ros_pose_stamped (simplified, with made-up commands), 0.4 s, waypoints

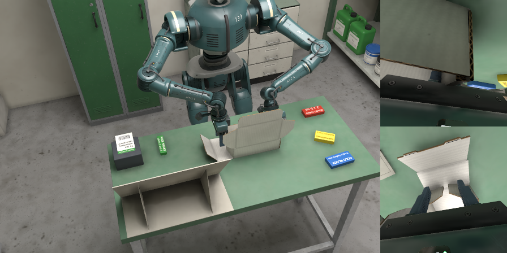R 469 -146 891, 5 1 -100, -100 6 -5, 58. L 507 103 842, 58 -2 -82, 2 100 -1, 9. Base. Camera 1575 -506 2122, -70 15 -70, 26 96 -6
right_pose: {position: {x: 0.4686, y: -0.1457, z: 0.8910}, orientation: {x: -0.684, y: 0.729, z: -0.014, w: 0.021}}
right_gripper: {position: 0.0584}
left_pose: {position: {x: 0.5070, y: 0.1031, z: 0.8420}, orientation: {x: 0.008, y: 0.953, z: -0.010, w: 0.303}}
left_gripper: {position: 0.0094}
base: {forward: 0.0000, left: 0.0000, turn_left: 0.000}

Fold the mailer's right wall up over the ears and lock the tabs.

right_pose: {position: {x: 0.4712, y: -0.1167, z: 0.8717}, orientation: {x: -0.696, y: 0.718, z: -0.014, w: 0.022}}
left_pose: {position: {x: 0.5100, y: 0.1042, z: 0.8298}, orientation: {x: 0.003, y: 0.948, z: -0.008, w: 0.318}}
left_gripper: {position: 0.0073}
base: {forward: 0.0000, left: -0.0001, turn_left: 0.000}
